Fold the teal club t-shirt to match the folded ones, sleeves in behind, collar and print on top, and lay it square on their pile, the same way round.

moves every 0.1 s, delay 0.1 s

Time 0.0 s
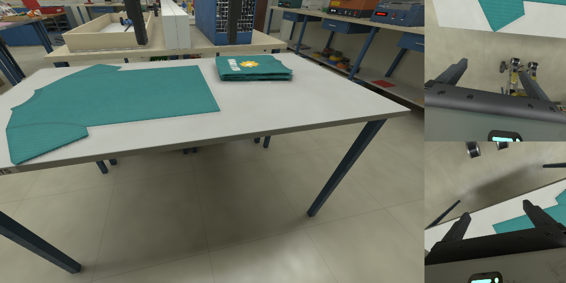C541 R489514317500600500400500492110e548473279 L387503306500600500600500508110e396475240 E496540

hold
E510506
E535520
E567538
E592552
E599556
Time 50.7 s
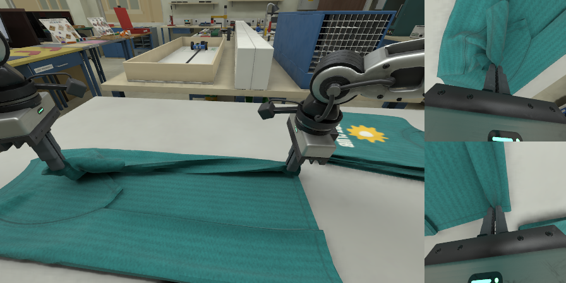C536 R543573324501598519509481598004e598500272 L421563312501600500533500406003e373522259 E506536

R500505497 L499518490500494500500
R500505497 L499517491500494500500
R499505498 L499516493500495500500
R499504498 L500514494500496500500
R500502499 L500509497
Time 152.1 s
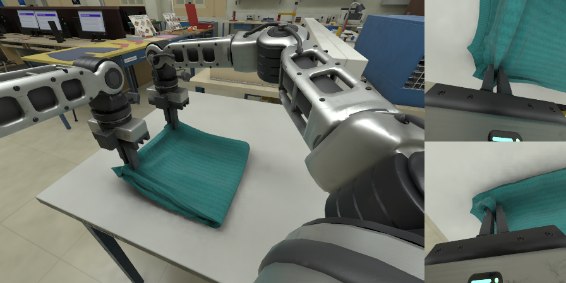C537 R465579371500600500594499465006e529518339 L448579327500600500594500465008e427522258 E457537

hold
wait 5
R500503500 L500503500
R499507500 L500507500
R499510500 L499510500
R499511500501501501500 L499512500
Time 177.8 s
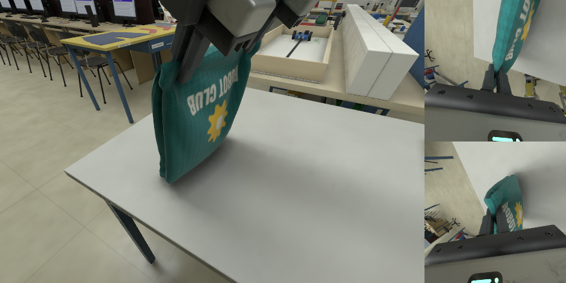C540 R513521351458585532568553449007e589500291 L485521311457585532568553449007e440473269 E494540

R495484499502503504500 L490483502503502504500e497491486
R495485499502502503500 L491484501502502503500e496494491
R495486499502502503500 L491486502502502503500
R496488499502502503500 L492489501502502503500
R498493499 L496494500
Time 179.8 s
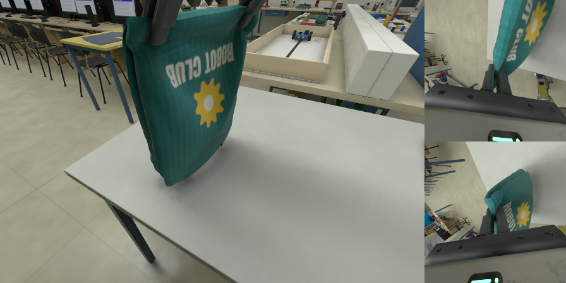C540 R509511350454580538561560449007e588496290 L478511313453580538561561449007e438468262 E494540

hold
R500495500501501501500 L499495500500501501500
R500490499501502501500 L498490500501502501500
R499486499502502501500 L498487500501502501500
R499486498502502501500 L497486500501502501500
R499486498501503502500 L497485500502503501500
R499484498501503502500 L496484500502503502500e495500498
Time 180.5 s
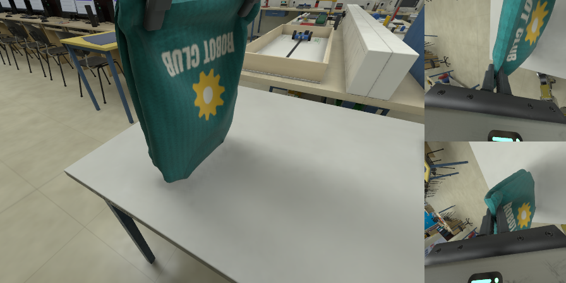C540 R509505349454578542559562448007e587494289 L477505313453578541558562448007e437467261 E494540

R499483497502503502500 L495484501502503502500e494502502
R499484497502504502500 L494485502502504502500
R499486496502504502500 L494485502502504502500
R499486495502505502500 L494485502502505502500
R500486494502508502500 L494486503502508502500e491496491
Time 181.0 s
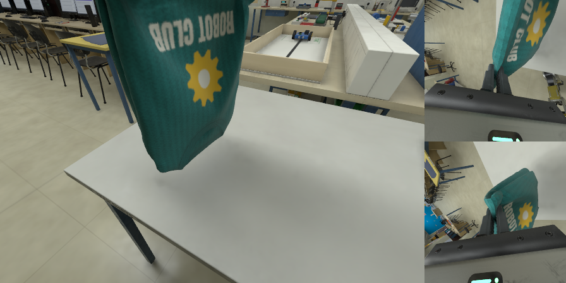C540 R508498348454576546554565446007e586491287 L474497313454576546553565446007e434467260 E494540

R501487493502510501500 L492487504502510501500e487496490
R502488492502511501500 L491488504502511501500e484499492
R502489491502511501500 L491489505502511501500
R502489490502511502500 L491489506502511502500
R502490488502511502500 L491490506502511502500
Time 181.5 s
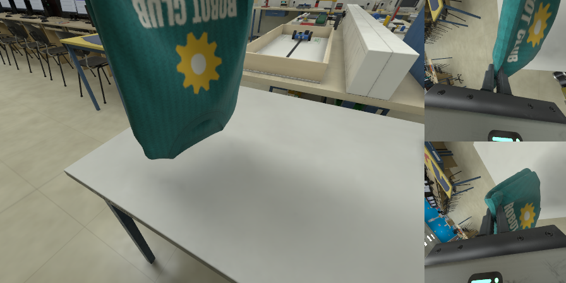C540 R509491344462573556542568440007e586486283 L470491316462573556542568440007e427467256 E494540

R503492488502511501500 L492493506501511501500
R502494489501511501500 L493494505501511501500
R502495490501511501500 L494495505501511501500
R502496489501511500500 L495496506501511501500
R502496489501511500500 L496497506501511500500
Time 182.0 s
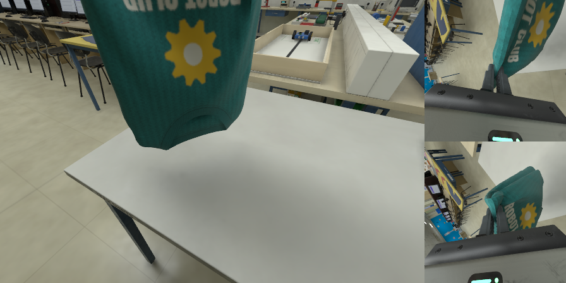C540 R510487338473571565528571435007e585481278 L466486319472571565527571435007e418469256 E494540

R501497489500510500500 L496497505501510500500
R501498490500510500500 L497497505501510500500
R501498491500509500500 L497498505500509500500
R501498491501508500500 L498498504500508500500
R500498491501507501500e495491491 L499499504501507501500
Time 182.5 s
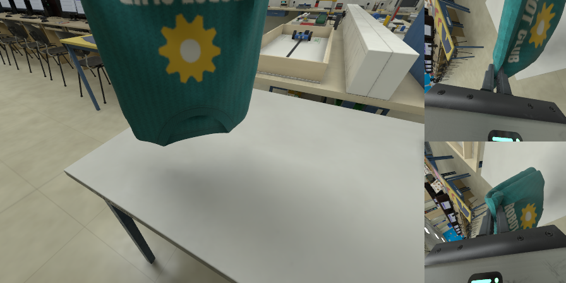C540 R511485332486570570515571432007e582476274 L464485322485570570515571431007e410473256 E494540

R501499492500507501500 L499499504501507501500
R501499494500506500500 L499499503500506500500
R500500497
R500500499500501500500 L499500501
hold
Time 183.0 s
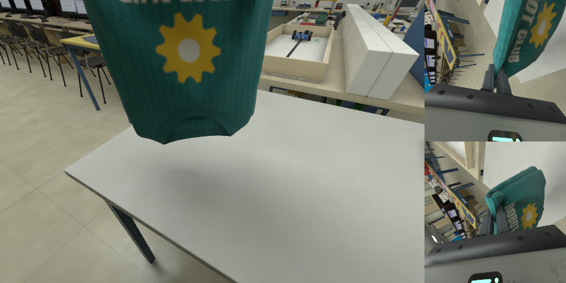C540 R511485329493570572508572431007e580473271 L463485323493570571507572431007e407475257 E494540

R500500500 L500500500
hold
hold
hold
L500499499
hold
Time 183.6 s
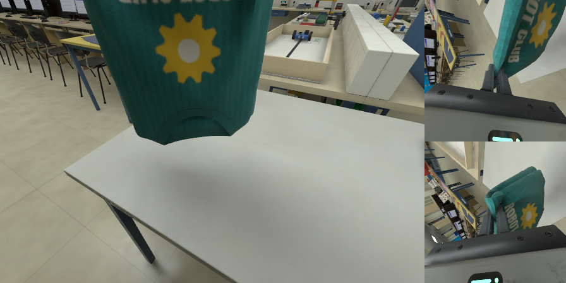C540 R511485328493570571508572431007e580473271 L463485324493570571507572431007e407475257 E494540

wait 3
E501495
E508476
E517452
E522437
E520444
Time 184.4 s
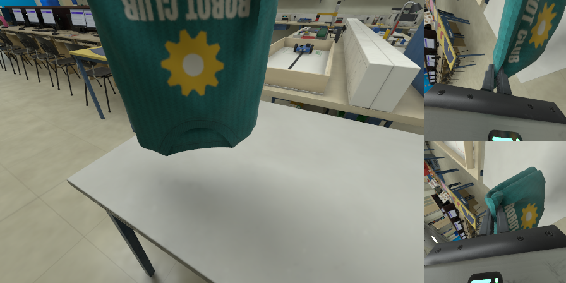C534 R515488327496570572505572430007e581476267 L467487324496570571505572430007e408478259 E497533

hold
hold
hold
hold
hold
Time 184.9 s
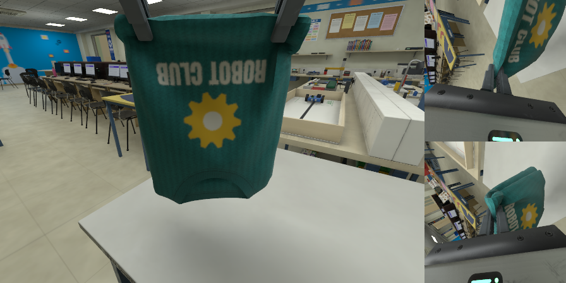C525 R521492325500570572501572430007e584480261 L473491324500570572501572430007e410482263 E500524

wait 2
B499500501
B496500503
B491500507
B486500511
B481500515
B476500519
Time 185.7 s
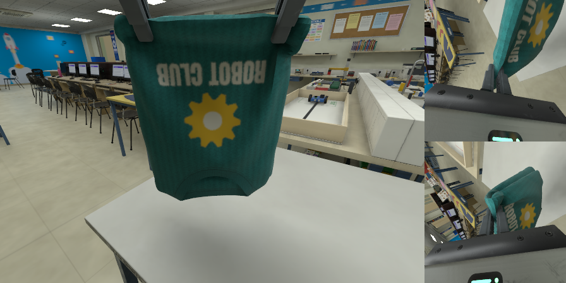C525 R521492325500570572501572430007e584480261 L473491324500570572501572430007e410482263 E500524

B472499523
L499500499 B467499526
B463499530
R499499499 B459499533
B455498536
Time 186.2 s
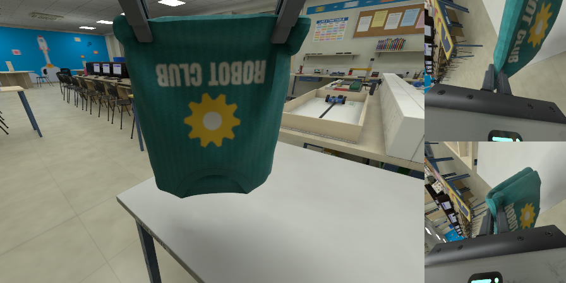C525 R521492325500570572501572430007e583480260 L473492324500570572501572430007e410482260 E500524

B451498539
B447498542
B444498545
B440497548
L500499499 B438497550
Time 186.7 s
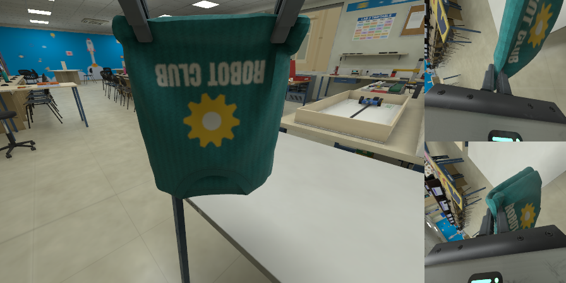C525 R521492325500570572501572430007e584479261 L473492324500570572500572430007e410482263 E500524

B435497552
B433497554
L500500499500500500504 B431497555
B429496557
R500500500 L500500500 B428496558
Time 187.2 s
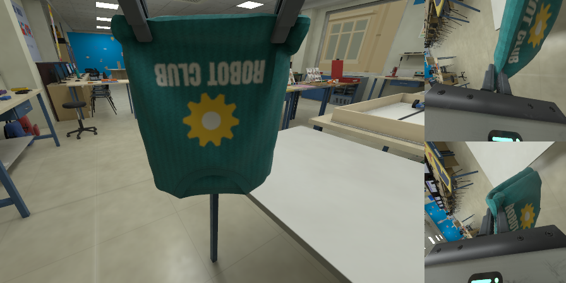C525 R521492325500570572500572430007e584479261 L473491324500570572500572430007e410482263 E500524

B427496559
B426496559
B425496560
B425496560
B425496560
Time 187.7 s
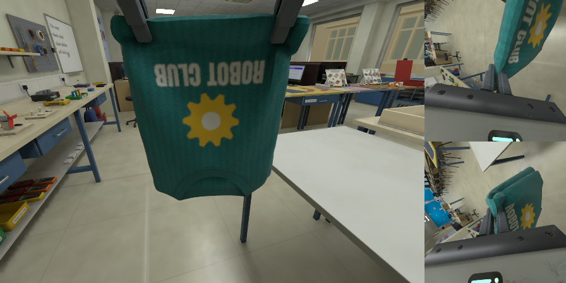C525 R521492325500570572500572430007e583479261 L472492324500570572500572430007e410482263 E500524

B426496559
B427496558
B428496557
B430496557
B432496555
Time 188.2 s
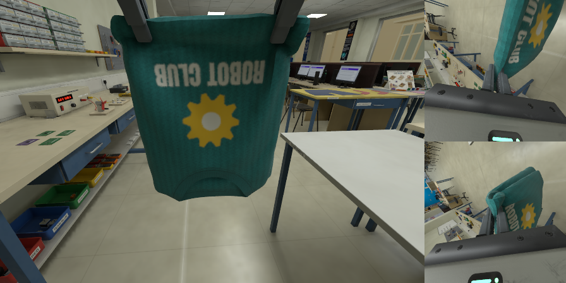C525 R521492325500570572500572430007e583479261 L472492324500570572500572430007e410482263 E500524

B434497553
B436497551
B439497549
B441497547
R501500500 B445498544
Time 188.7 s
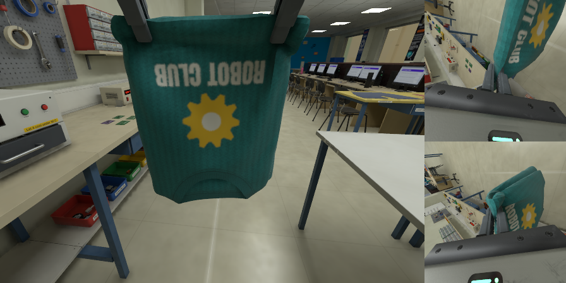C525 R521492325500570572500572430007e584479261 L472492324500570572500572430007e410482263 E500524

B448498542
B452499539
B456499535
B460499532
L501500501 B465499529
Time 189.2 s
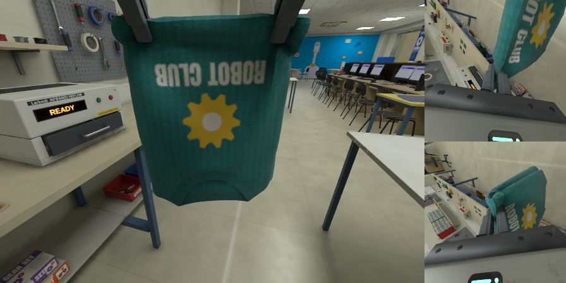C524 R521492325500570572500572430007e584480261 L472491324500570572500572430007e410482263 E500524

B469499525
B473499521
B478500517
R501500500 L501500500 B483500514
B488500510
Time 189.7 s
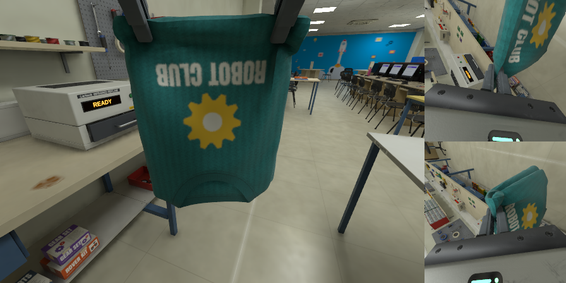C524 R521492325500570572500572430007e583480261 L473491324500570572500572430007e410482264 E500524

B493500506
B497500502
B497500503
B493500506
B487500510
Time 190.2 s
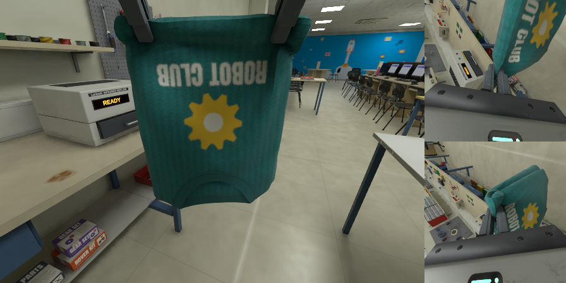C525 R521492325500570572500572430007e584480261 L473492324500570571500571430007e410482263 E500524

B482500515
B477500519
B472499523
L499499499 B468499527
R500499499 B463499531
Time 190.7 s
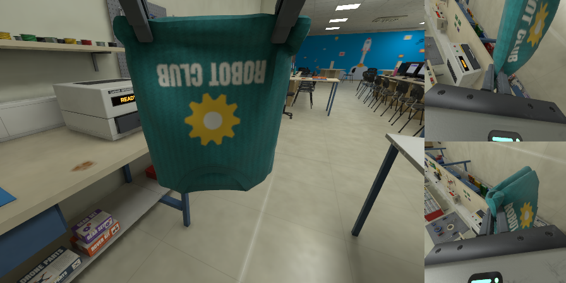C525 R521492325500570572500572430007e583480260 L473492324500570571500571430007e410482260 E500524

B459499534
B455498538
B451498541
B448498544
B444498547
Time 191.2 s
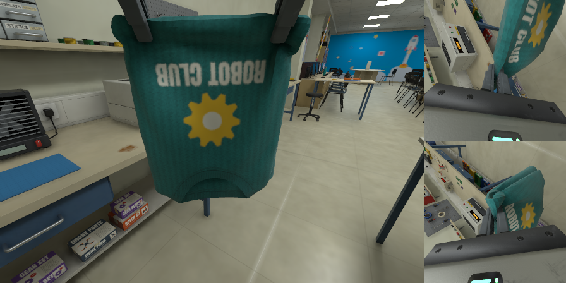C525 R521492325500570572500572430007e583479261 L473491324500570571500571430007e410482263 E500524

B441497550
R500500499 B438497553
B436497555
B433496557
B431496558
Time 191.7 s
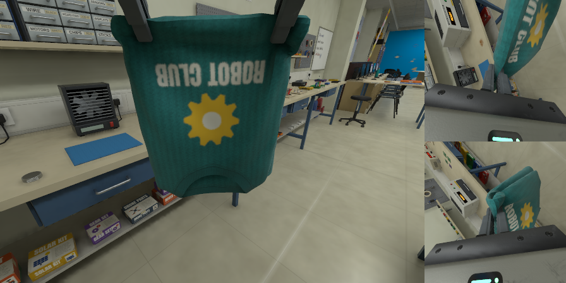C525 R521492325500570572500572430007e583479259 L473491324500570572500572430007e409482257 E500524

L500499499 B429496559
B428496561
B427496562
R500499500500499500500 B426496563
B425496563
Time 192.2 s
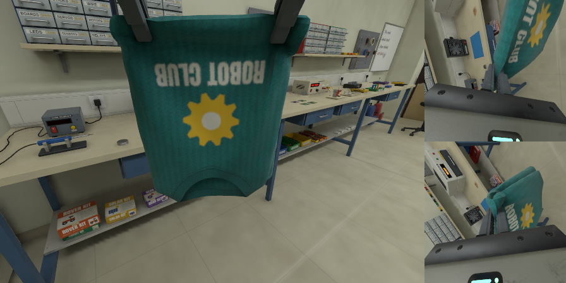C525 R521492325500570572500572430007e584479261 L472491324500570572500572430007e410482263 E500524

B425496563
R501500499 L501500500500499500500 B426495563
B427495562
L501500500 B427496561
B428496560
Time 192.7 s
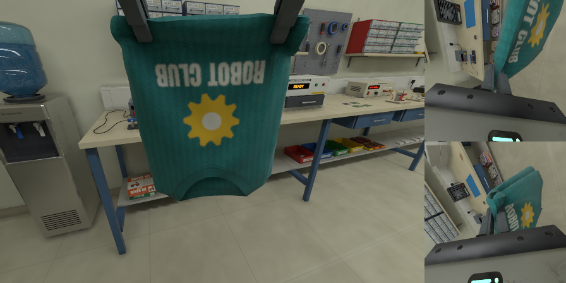C525 R521492325500570572501572430007e584480261 L473491324499570572500572430007e410482263 E500524

B430496559
B433497558
B435497556
B437497553
B440497550
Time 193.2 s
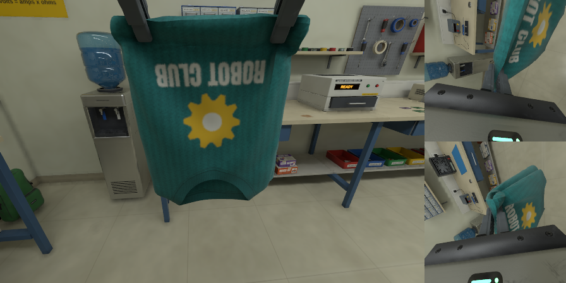C525 R521492325500570572501572430007e584480261 L472492324499570572501572430007e410482263 E500524

B443497548
B446498546
B450498543
B454498539
B458499535
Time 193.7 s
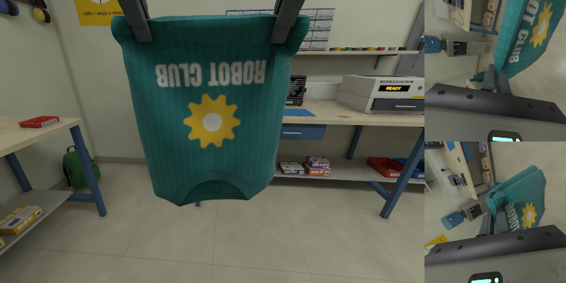C524 R521492325500570572501572430007e584480261 L472491324499570572501572430007e410482263 E500524

B462499532
B466499528
L501500501 B471499525
B476500521
R501500501 B481500516
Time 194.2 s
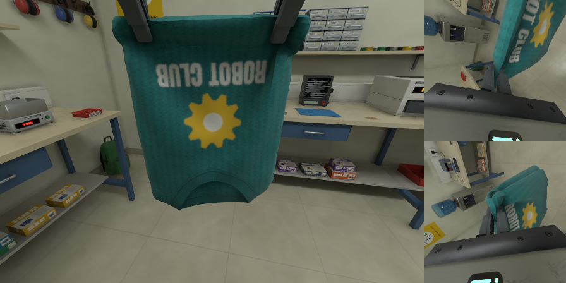C524 R521492325499570572501572430007e584480261 L473491324499570572500572430007e410482264 E500524

B485500512
L501500500 B490500508
hold
B499500499
B500500494
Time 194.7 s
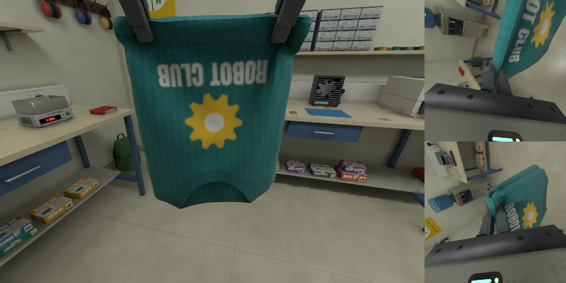C524 R521492325499570572501572430007e584480261 L473491324499570572501572430007e411482264 E500524

B500500488
B500500481
B500500476
R501500499 L501500500 B500500470
R501500499 L501500500500501500500 B500500465
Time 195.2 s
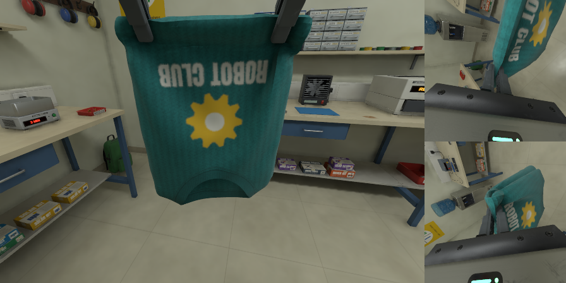C525 R521492325499570572501572430007e584480261 L473491324499570571500571430007e411482263 E500524

B500500459
R500500500500501499500 B500500454
B500500449
B500500445
R501499500 B500500441
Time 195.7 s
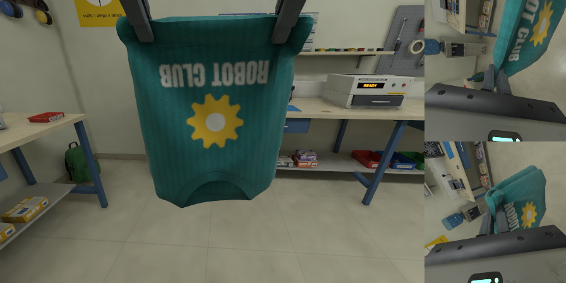C525 R521492325501570572501572430007e584479261 L473492324500570571500571430007e411482264 E500524

B500500436
R501500500 B500500432
L501499500 B500500429
B500500426
B500500423
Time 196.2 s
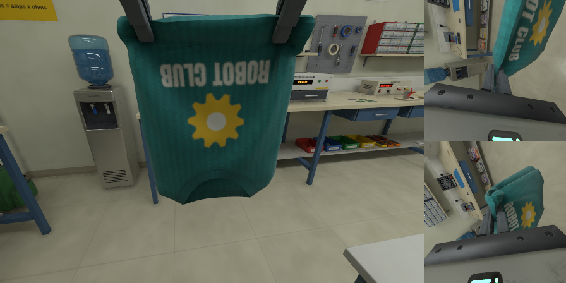C525 R521492325501570572501572430007e584480261 L473491324500570571500571430007e411482264 E500524

B500500420
B500500418
B500500417
B500500416
B500500415
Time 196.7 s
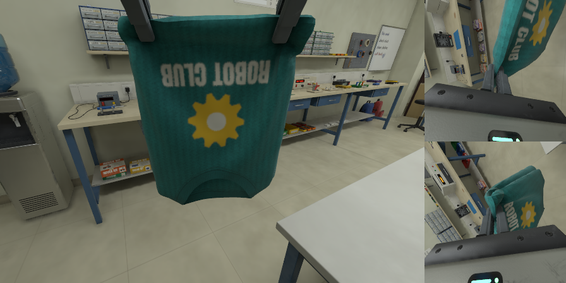C525 R521492325501570572501572430007e584480261 L473491324500570571500571430007e411482264 E500524

B500500415
B500500415
B500500415
B500500416
B500500417
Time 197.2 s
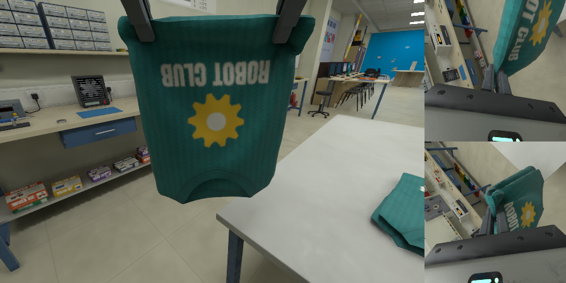C525 R521492325500570572501572430007e584480261 L473491324500570571500571430007e411482264 E500524

B500500419
B500500421
B500500423
B500500426
B500500429
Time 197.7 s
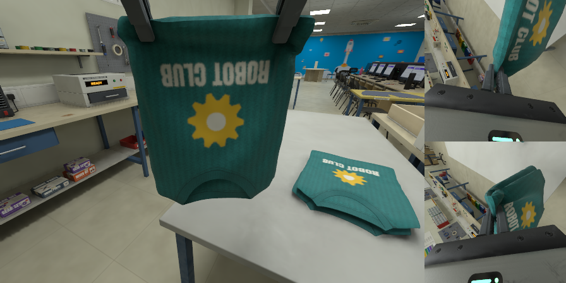C525 R521492325500570572501572430007e584480261 L473491324500570571500571430007e411482264 E500524

B500500433
B500500436
B500500441
B500500445
L499500500 B500500450
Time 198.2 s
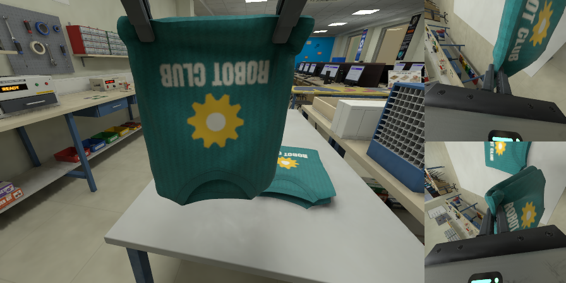C525 R521492325500570572501572430007e584480261 L473491324500570571500571430007e411482264 E500524

B500500455
B500500460
B500500465
R499500500 B500500471
R499500500500500501500 L499500499 B500500477
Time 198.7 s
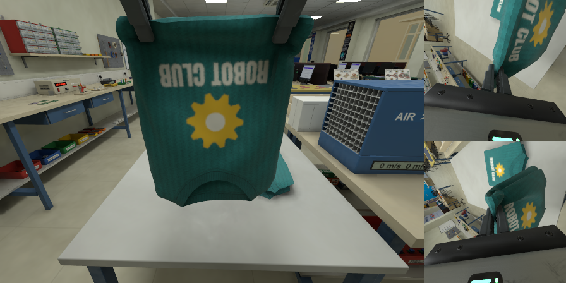C525 R521492325501570572501572430007e584480260 L473491324500570571500571430007e411482264 E500524

B500500482
B500500488
B500500494
R499499500
hold
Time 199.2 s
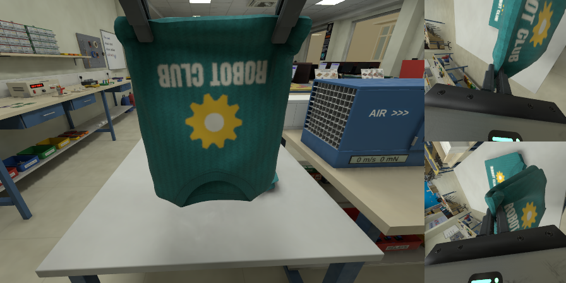C525 R521492325500570572501572430007e584480261 L473492324500570571500571430007e410482263 E500524

hold
hold
hold
hold
R500500500
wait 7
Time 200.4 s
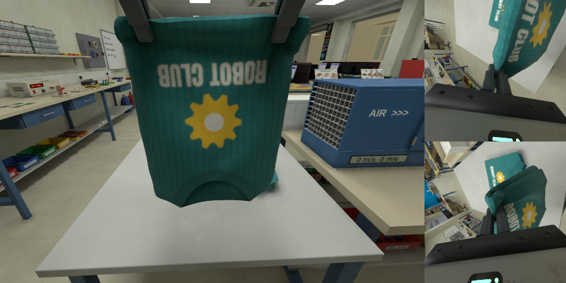C525 R521492325500570572501572430007e584480261 L473492324500570571500571430007e410482263 E500524

hold
B502500499
B511500492
B527500480
B542499470
L501502504 B551498464
R501501501 B552498462
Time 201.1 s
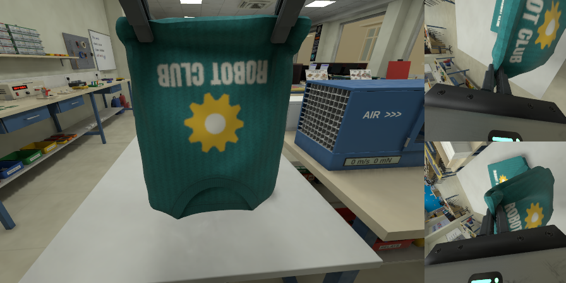C524 R521491325500570572501572430007e584480261 L473491324500570572500572430007e410482264 E500524

B547498465
B536499473
B521500485
R499498498
hold
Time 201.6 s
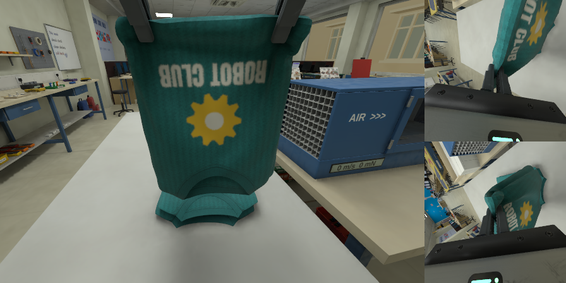C525 R521492325500570571500571430007e584480260 L473492324500570571500571430007e410482263 E500524

hold
L500500500
hold
hold
hold
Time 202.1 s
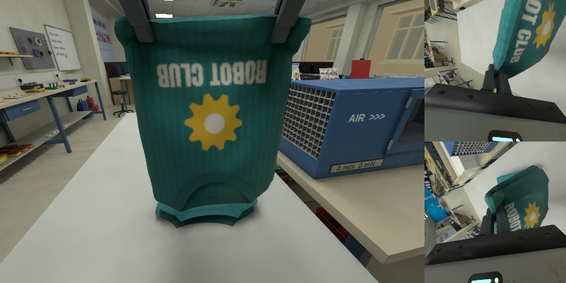C525 R521492325500570572501572430007e584480261 L473492324500570571500571430007e410482263 E500524

hold
E503511
E508531
E512547
E511544
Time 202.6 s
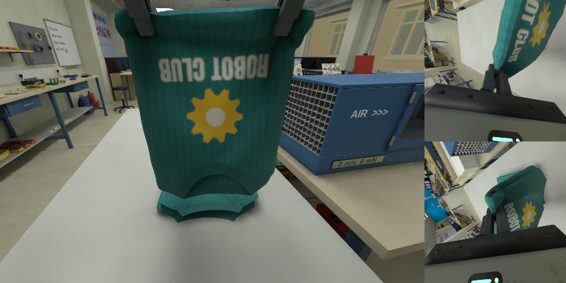C527 R522490325501570572500572430007e584479260 L474491325501570571499571430007e411481265 E501527

hold
hold
hold
hold
hold
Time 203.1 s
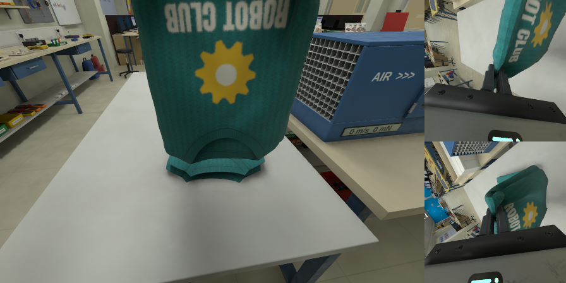C536 R526487325503570572497572430007e585475258 L478487326503570571497571430007e412477269 E503535

hold
hold
hold
hold
hold
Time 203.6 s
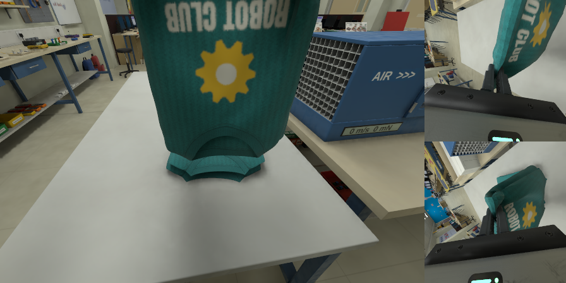C536 R526487325503570572497572430007e585475258 L478487326503570571497571430007e412477269 E503535

hold
hold
hold
hold
hold
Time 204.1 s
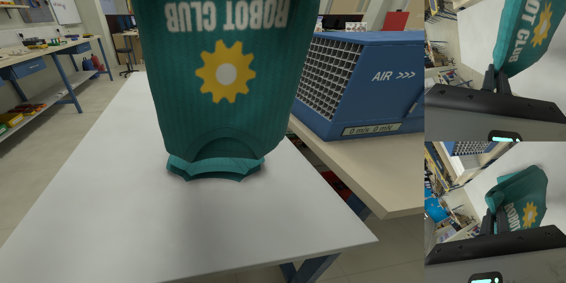C536 R526487325503570572497572430007e585475258 L478487326503570571497571430007e412477269 E503535

hold
hold
hold
hold
hold
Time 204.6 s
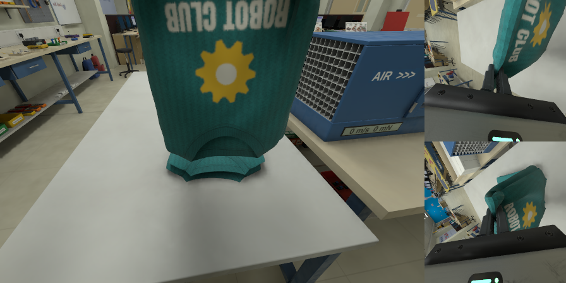C536 R526487325503570572497572430007e585475258 L478487326503570571497571430007e412477269 E503535

hold
hold
hold
hold
hold
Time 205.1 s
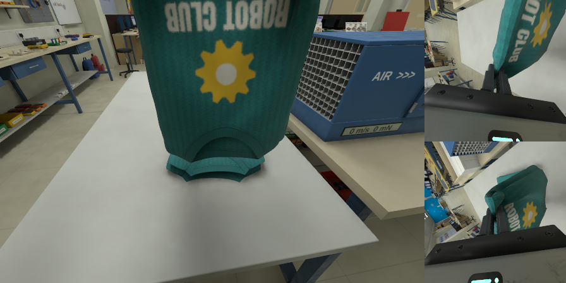C536 R526487325503570572497572430007e585475258 L478487326503570571497571430007e412477269 E503535

hold
hold
hold
hold
hold
